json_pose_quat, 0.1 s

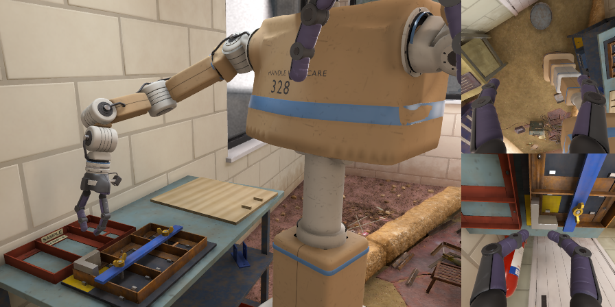R 460 -397 979, 25 9 -96, -37 93 -1, 30, tips 0 -23 146, 0 23 147. L 425 329 1388, 0 0 -100, 0 -100 0, 126, tips 0 75 146, 0 -74 147. Base. Camera 703 484 1391, -61 -75 -25, -77 64 -1
{"right": {"position": [0.460, -0.397, 0.979], "rotation": [0.132, -0.190, 0.973, 0.021], "gripper": 0.030, "thumb": [0.000, -0.023, 0.146], "index": [0.000, 0.023, 0.147]}, "left": {"position": [0.425, 0.329, 1.388], "rotation": [0.001, -1.000, 0.000, 0.000], "gripper": 0.126, "thumb": [0.000, 0.075, 0.146], "index": [0.000, -0.074, 0.147]}, "base": [0.000, 0.000, 0.000]}

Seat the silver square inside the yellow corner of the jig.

{"right": {"position": [0.436, -0.388, 1.007], "rotation": [0.153, -0.192, 0.969, -0.028], "index": [0.000, 0.024, 0.146]}}
